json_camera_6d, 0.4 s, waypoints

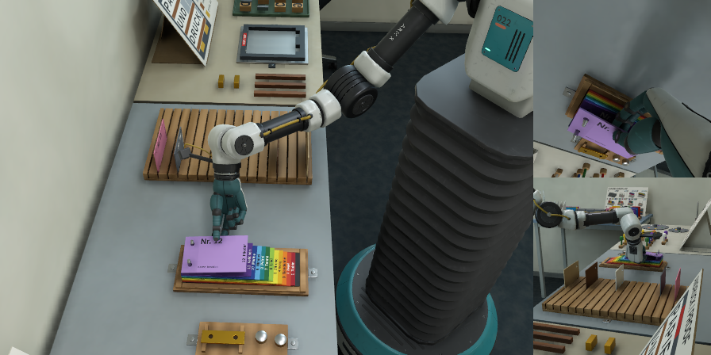R -113 136 1206, -11 89 -44, 14 45 88, 0, tips 14 39 124, 23 54 125, 6 54 125, -10 43 56, -22 42 51. Base. Camera 1853, 0 -68 -74
{"arm": {"position": [-0.113, 0.136, 1.206], "rotation": [-0.984, -0.038, 0.172, 0.136, 0.455, 0.880], "gripper": 0.000, "thumb": [0.014, 0.039, 0.124], "index": [0.023, 0.054, 0.125], "middle": [0.006, 0.054, 0.125], "ring": [-0.010, 0.043, 0.056], "little": [-0.022, 0.042, 0.051]}, "base": [0.000, 0.000, 0.000]}

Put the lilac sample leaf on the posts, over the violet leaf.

{"arm": {"position": [-0.113, 0.133, 1.209], "rotation": [-0.983, -0.070, 0.168, 0.148, 0.229, 0.962], "gripper": 0.007, "thumb": [0.014, 0.036, 0.124], "index": [0.023, 0.058, 0.125], "middle": [0.006, 0.058, 0.125], "ring": [-0.010, 0.042, 0.056], "little": [-0.022, 0.042, 0.051]}, "base": [0.000, 0.000, 0.000]}
